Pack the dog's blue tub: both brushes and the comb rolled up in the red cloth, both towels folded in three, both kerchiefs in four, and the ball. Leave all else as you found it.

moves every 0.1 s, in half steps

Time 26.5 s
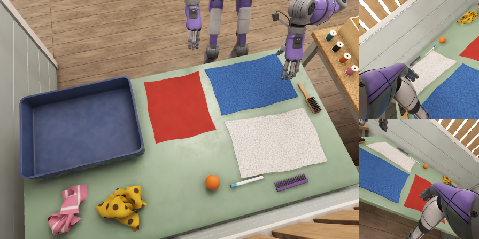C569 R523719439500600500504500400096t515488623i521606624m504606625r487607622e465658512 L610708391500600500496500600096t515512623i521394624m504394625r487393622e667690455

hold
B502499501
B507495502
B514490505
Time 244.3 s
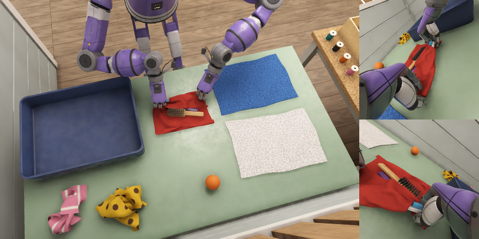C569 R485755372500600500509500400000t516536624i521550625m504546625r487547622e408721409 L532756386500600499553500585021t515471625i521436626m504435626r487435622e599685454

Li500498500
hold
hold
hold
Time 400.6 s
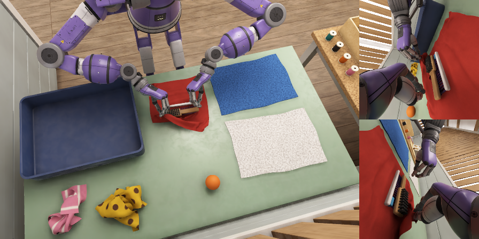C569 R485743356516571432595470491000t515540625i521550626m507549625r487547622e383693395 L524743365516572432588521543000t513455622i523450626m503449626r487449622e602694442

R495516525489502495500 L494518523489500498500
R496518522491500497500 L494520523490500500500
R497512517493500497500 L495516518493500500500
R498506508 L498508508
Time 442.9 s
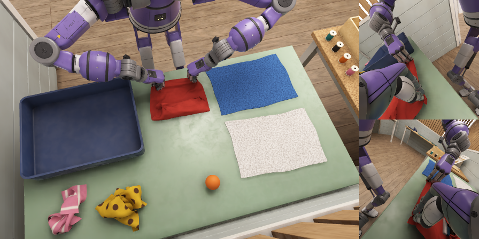C569 R477750395499600505597500523000t515535624i521546624m504545624r487547622e385679388 L523750405499600505597500523000t512459625i521450625m503451626r488453622e607680444

hold
hold
hold
hold
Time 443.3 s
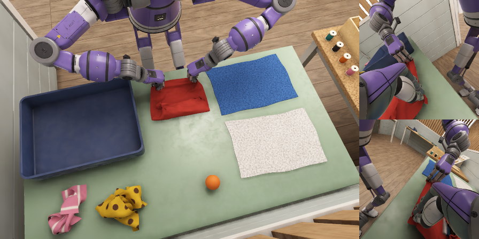C569 R477750395499600505597500523000t515535624i521546624m504545624r487547622e385679388 L523750405499600505597500523000t512459625i521450625m503451626r488453622e607680444

hold
hold
hold
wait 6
R499484488506500501500 L502486489506500501500
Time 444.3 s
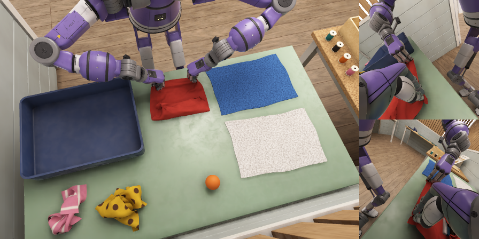C569 R477750395499600505597500523000t515535624i521546624m504545624r487547622e385679388 L523750405499600505597500523000t512459625i521450625m503451626r488453622e607680444

R502470477509500503500 L504470478511500502500
R503464472512500504500 L504464471514500503500
R504468471515500504500 L504468471515500504500
R505470468518500505500 L504470466517500503500
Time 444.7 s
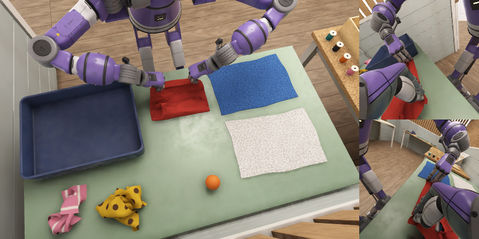C569 R478743390496599515597500523000t515535624i521546624m504545624r487547622e386676386 L524742399496599516597500523000t512459625i521450625m503451626r488453622e606677440

R505476465518500505500 L504476463519500504500
R505482458519500504500 L505482458521500505500
R507488457521500505500 L507488457521498505500e482498459
R509492456522502507500e534500475 L506492455521498505500e478500457
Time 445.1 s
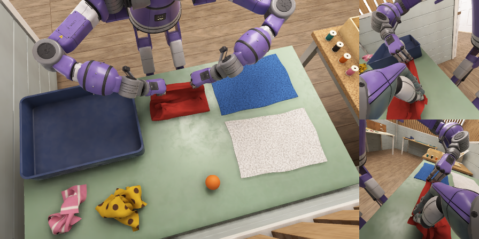C569 R479739381492595530597500523000t515535624i521546624m504545624r487547622e391676382 L525738391493595531597500523000t512459625i521450625m503451626r488453622e602677432

R507494454522502507500e535500476 L507492454521498503500e477502455
R505494453521502505500e533502478 L507494454521498503500
R506496455521502505500 L507496454522498504500
R509496456519502507500 L507498457519498504500
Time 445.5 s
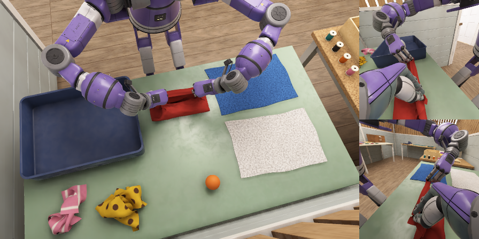C569 R480737372489588545598501521000t515535624i521546624m504545624r487547622e399677376 L526737382489588546597499525000t512459625i520450625m503451626r488453622e597678423

R510498457519502507500 L507500457519498504500
R509500460519502507500 L508500458518498502500
R507504464516502506500 L509502463516498502500
R506504467512502504500 L508504466514498503500
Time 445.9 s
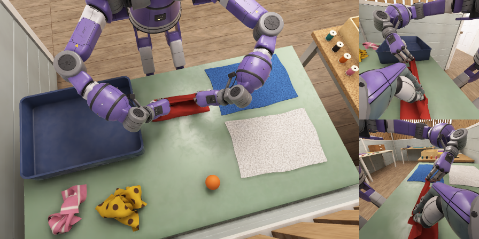C569 R482737364486581557598502520000t514536623i521546624m504545625r487547622e408680372 L528737373486581557597498526000t512459625i520450625m503450627r488453622e590681414

R506506469511502505500 L506508469513498501500
R507508471511502505500 L507510471512498499500e468504471
R507512471511502505500 L507512471511498502500
R508512473511502505500 L507514471510498500500
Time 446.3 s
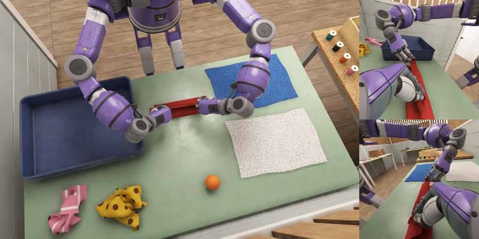C569 R483738358485576563598503519000t514536623i521546624m504545625r487547622e417682369 L529738368485576563596497527000t512459625i520450625m503450627r488453622e583683408

R506514474509502503500 L505518475510498500500
R505516475507502503500 L506520477507500500500
R506518477507502503500 L504520478507500500500
R505510487504500502500 L503512486
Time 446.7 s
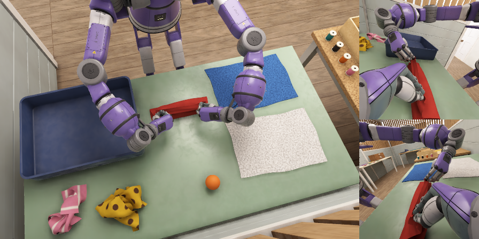C569 R485742353485571569598504518000t514536623i521546624m504545625r487547622e426686368 L530743362484571569596496528000t512459625i520450625m503450627r488453622e574687402

L501504494502500499500
hold
hold
hold
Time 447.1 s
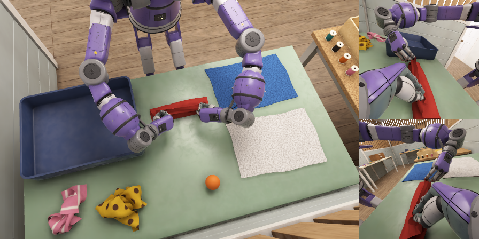C569 R485742353484571568598505518000t514536623i521546624m504545625r487547622e427686368 L530743362484571569596495527000t512459625i520450625m503450627r488453622e572688402

hold
hold
hold
hold
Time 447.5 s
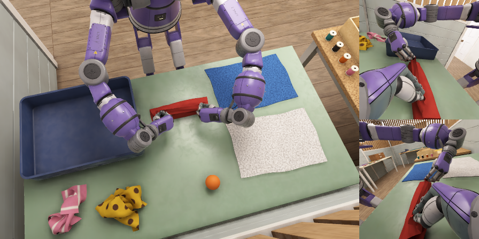C569 R485742353484571568598505518000t514536623i521546624m504545625r487547622e427686368 L530743362484571569596495527000t512459625i520450625m503450627r488453622e572688402

hold
hold
hold
hold
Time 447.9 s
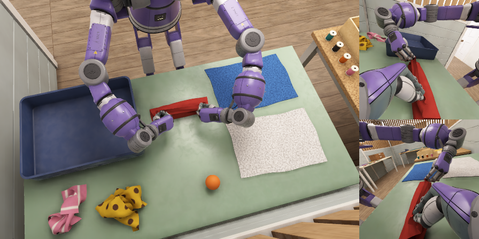C569 R485742353484571568598505518000t514536623i521546624m504545625r487547622e427686368 L530743362484571569596495527000t512459625i520450625m503450627r488453622e573688402

hold
hold
hold
hold
hold
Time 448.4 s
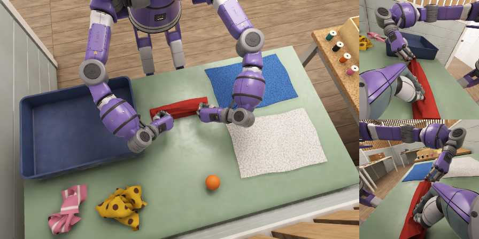C569 R485742353484571568598505518000t514536623i521546624m504545625r487547622e427686368 L530743362484571569596495527000t512459625i520450625m503450627r488453622e573688402

hold
hold
hold
hold
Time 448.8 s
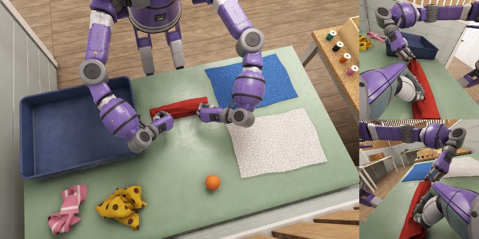C569 R485742353484571568598505518000t514536623i521546624m504545625r487547622e427686368 L530743362484571569596495527000t512459625i520450625m503450627r488453622e573688402

hold
hold
hold
hold
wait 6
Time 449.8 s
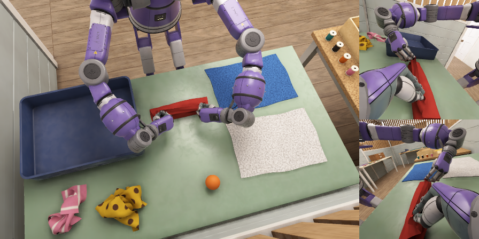C569 R485742353484571568598505518000t514536623i521546624m504545625r487547622e427686368 L530743362484571569596495527000t512459625i520450625m503450627r488453622e573688402

hold
hold
hold
hold
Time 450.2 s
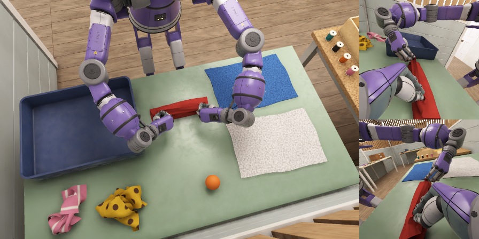C569 R485742353484571568598505518000t514536623i521546624m504545625r487547622e427686368 L530743362484571569596495527000t512459625i520450625m503450627r488453622e573688402

hold
hold
hold
hold
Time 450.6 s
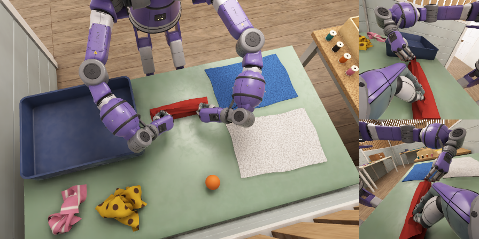C569 R485742353484571568598505518000t514536623i521546624m504545625r487547622e427686368 L530743362484571569596495527000t512459625i520450625m503450627r488453622e573688402

hold
hold
hold
hold
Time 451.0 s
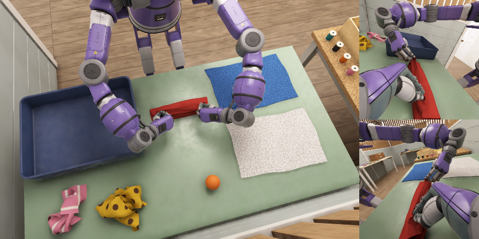C569 R485742353484571568598505518000t514536623i521546624m504545625r487547622e427686368 L530743362484571569596495527000t512459625i520450625m503450627r488453622e573688402

hold
hold
hold
hold
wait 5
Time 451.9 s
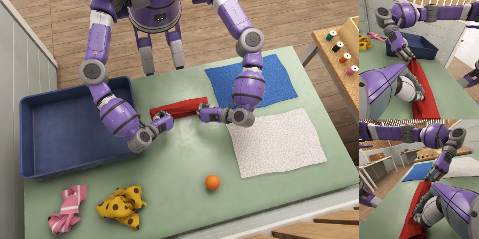C569 R485742353484571568598505518000t514536623i521546624m504545625r487547622e427686368 L530743362484571569596495527000t512459625i520450625m503450627r488453622e573688402

hold
hold
hold
hold
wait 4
